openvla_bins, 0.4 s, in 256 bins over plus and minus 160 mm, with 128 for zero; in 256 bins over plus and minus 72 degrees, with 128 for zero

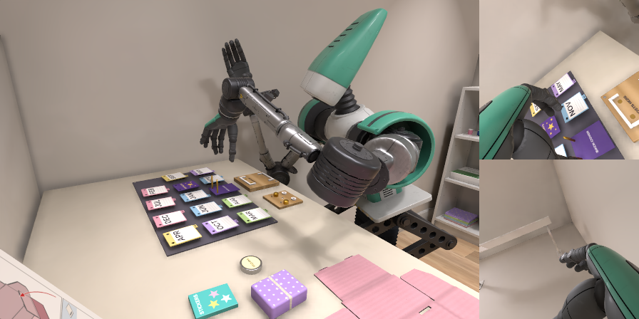R 1 -318 887, -15 -9 -98, -26 -96 13, 96, tips 15 -12 123, 21 106 124, 4 106 125, -13 107 122, -28 104 102. L -43 -19 831, -2 95 31, 48 28 -83, 69, tips 15 -5 125, 21 -89 125, 4 -89 125, -15 -127 113, -33 -113 96. Base. Camera 362, -1 -95 -31

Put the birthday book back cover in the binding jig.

128 128 128 128 128 128 255 128 128 128 128 128 128 128 128 128 128 128 128 128 128 128 121 172 141 129 128 127 186 128 128 128 128 128 128 128 128 128 128 128 128 128 128 128 128 128 128
